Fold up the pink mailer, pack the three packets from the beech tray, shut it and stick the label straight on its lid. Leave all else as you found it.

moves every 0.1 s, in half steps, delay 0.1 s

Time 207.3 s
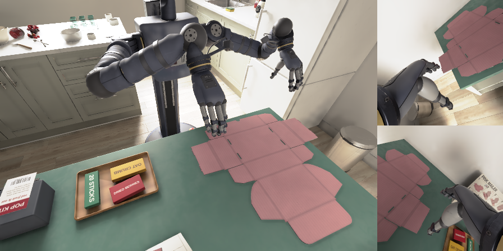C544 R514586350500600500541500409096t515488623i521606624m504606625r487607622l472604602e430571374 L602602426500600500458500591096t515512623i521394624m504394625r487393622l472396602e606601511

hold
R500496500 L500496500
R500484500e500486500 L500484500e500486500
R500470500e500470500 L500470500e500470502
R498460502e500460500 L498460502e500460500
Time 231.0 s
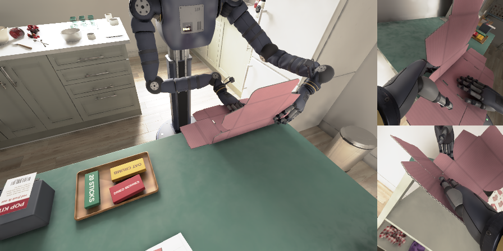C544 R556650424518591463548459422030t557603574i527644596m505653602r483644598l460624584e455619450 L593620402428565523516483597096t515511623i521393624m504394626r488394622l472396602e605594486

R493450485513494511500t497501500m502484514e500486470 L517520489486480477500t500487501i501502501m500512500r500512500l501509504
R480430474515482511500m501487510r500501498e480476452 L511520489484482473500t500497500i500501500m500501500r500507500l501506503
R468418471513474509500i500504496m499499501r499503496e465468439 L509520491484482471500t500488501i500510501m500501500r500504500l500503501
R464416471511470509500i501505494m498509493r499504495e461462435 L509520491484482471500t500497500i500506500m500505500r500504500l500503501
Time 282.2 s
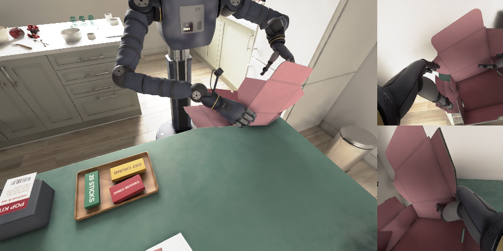C544 R556613382577560523546473416000t520551616i521563626m504557625r488554622l472556609e432588414 L589592423471587460444519581096t515512623i522395624m504393625r488393622l472396602e628570533

R481544488510502481500
R483544489510500479500t493514492m500497499
R483544489508500479500
R487540489505502482500
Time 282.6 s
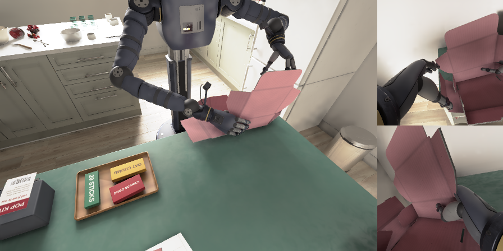C544 R552620380586543527541472414000t520551616i521563626m504558625r488554622l472556609e429589416 L589592424471587460444519581096t515512623i522395624m504393625r488393622l472396602e628570533

R491534491505502488500
R492524493502502494500
hold
Rt494516491i500478493m500495499r500498500l500498500
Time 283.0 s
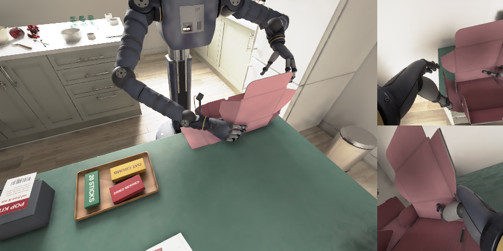C544 R550624380591530529538470412000t520551617i521563626m504558625r488554622l472556609e431590416 L589592424471587460444519581096t515512623i522395624m504393625r488393622l472396602e628570533

hold
hold
hold
L493518510493492508500
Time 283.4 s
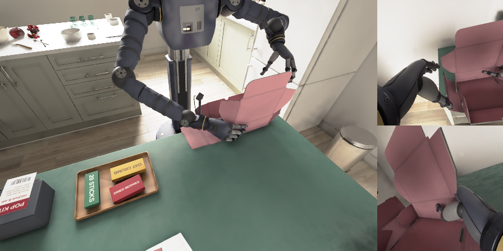C544 R550624379591531529538470412000t520550617i523563627m504557626r488552622l472554609e431590416 L589592424471587460444519581096t515512623i522395624m504393625r488393622l472396602e628570533

Rt493517490i497479492 L486534521485484515500
L484540527480482519500
L482540525480482519500
L480538523482482519500
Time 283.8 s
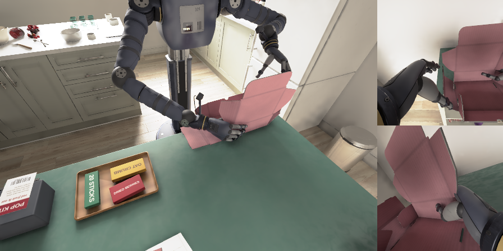C544 R550624379591531529538470412000t520551617i522563627m504557626r488552622l472554609e431590416 L587598427468580449435520573096t515512623i522394624m504393625r488393622l472396602e626571540

L480538523482482519500
L482538525482482519500
L482540525482482519500e454554545
L482548519485484517500e447558542
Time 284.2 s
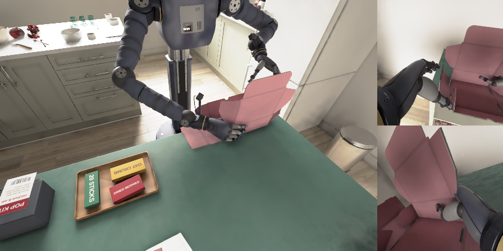C544 R550624379591531529538470412000t520551617i522563627m504557626r488552622l472554609e431590416 L582606433465567434423520560096t515512623i522394624m504393625r488393622l472396602e620580549

Rt492518489 L483558513487488511500e439562537
L486572505494492506500e442558528
L486578495e449550512
L488552475e467542485
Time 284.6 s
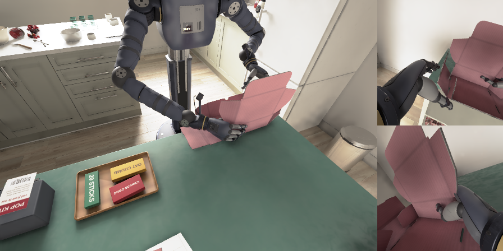C544 R550624379591531529538470412000t520551617i522563627m504557626r488552622l472554609e431590416 L578618436467557425416517551096t515512623i522394624m504393625r488393622l472396602e607593557

L489518455
L498502452
L507500458
L511500463
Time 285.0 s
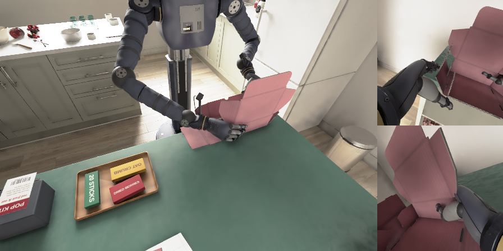C544 R550624379591531529538470412000t520551617i522563627m504557626r488552622l472554609e431590416 L576624428467557425415517550096t515512623i521394624m504393625r488393622l472396602e602601551

L513500463500502500500i499500500
L509496465500508500500
L503492468500514500500
L496486474500524500500
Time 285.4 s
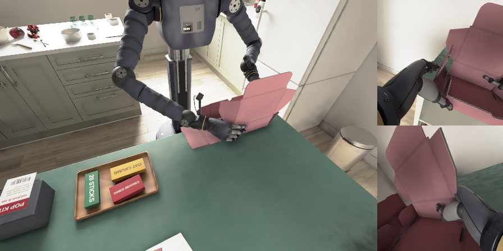C544 R550624379591531528538470412000t520551617i522563627m504557626r488552622l472554609e431590416 L579624421465557426417517553096t514513623i520394624m504393625r488393622l472396602e604602544

L492484477500532500500t502498501i501501500
L489486481502530500500
L489492485502526500500t503497501i501502500
L489494487500526500500i501503501
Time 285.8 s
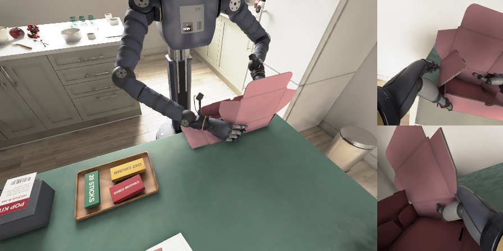C544 R550624379591531528538470412000t520551617i522563627m504557626r488552622l472554609e431590416 L576621416450557435430517569096t514513623i520395624m504393625r488393622l472396602e613594539

L489496489500524498500i501504501
L489496489507514490500i502506502
L487498489514504481500i503509503e525470462
L485502491518502477500t499499500i504510503e519476457
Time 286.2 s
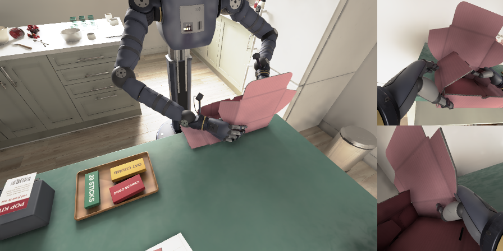C544 R550624379591531528537470412000t520551617i522564627m504557626r488552622l472554609e430590416 L575620415443560444441518579096t517512623i518395623m504393625r488393622l472396602e620587534

L485504491520502475500i504512503
L485508493520502475500i504513503
L482512495520504475500
Rr501496498 L482514495522504476500i505512503
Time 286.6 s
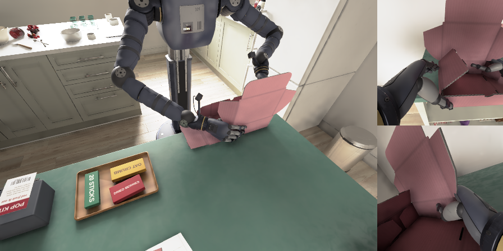C544 R549624378591531528537470412000t520552617i522564627m504558626r488552622l472554609e430590416 L575620414457576451442519579096t515512623i518397624m504393625r488393622l472396602e623583527

L483516493522506478500
L485518493515506487500i505512503
Li506512503
Lt500498500
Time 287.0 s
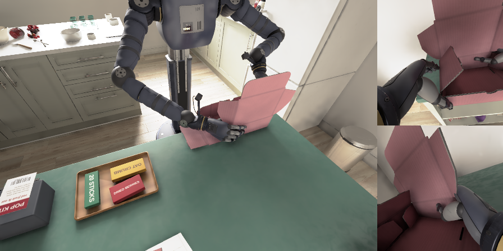C544 R549624378591531527537470412000t520552617i522564627m504558626r488552622l472554609e430590416 L575620415471586458444521580096t515512623i519397624m504393625r488393622l472396602e622584520

Rm501494497r500498499 Lt500497500
L485518493
Lt500496501
Li506512503
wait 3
